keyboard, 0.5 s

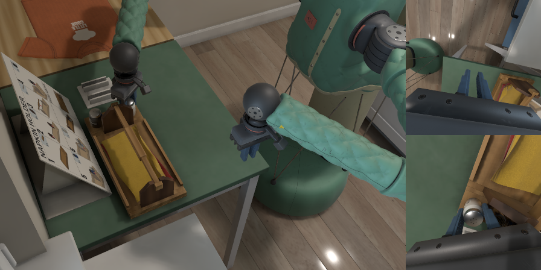R -174 1076 987, 0 100 0, -45 0 -89, 40. L 183 946 710, -1 100 0, -88 -1 -47, 16. Base. Camera 1129, 5 77 63, 100 -6 0

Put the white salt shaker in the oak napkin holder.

R> a1 z14
